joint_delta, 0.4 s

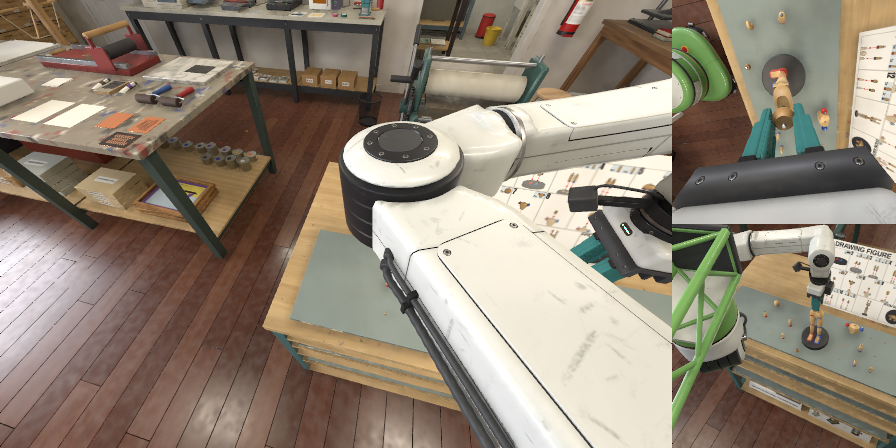R joints -28 84 85 113 -86 -97 19, 679 -190 1086, 0 0 -100, 97 -23 0, 26. Torso joints 507. Base. Camera 517 194 1422, 62 -1 -79, -1 -100 0

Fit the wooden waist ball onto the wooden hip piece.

R500497516501509514499474 T498 B500500500
